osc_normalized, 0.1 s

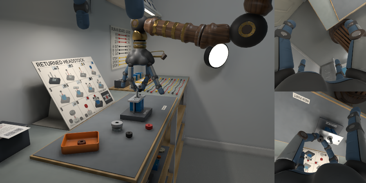R 526 -430 135, -1 0 -100, 57 82 0, 17, tips 0 -18 178, 124 0 174, 0 19 178, -115 0 177. L 559 205 368, 0 0 -100, 0 -100 0, 195, tips 0 110 179, 110 0 179, 0 -110 179, -110 0 179. Base. Camera 412 435 322, 14 -96 -23, -99 -15 0

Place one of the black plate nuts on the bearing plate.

[0.000, 0.000, -0.012, 0.000, 0.000, 0.000, 0.98, 0.000, 0.000, 0.000, 0.000, 0.000, 0.000, 0.000, 0.000, 0.000, 0.000, 0.000, 0.000, -0.001, 0.002, 0.000, 0.000, 0.000, 0.000, -1.00, 0.000, 0.000, 0.000, 0.000, 0.000, 0.000, 0.000, 0.000, 0.000, 0.000, 0.000, 0.000, 0.000, 0.000, 0.000]
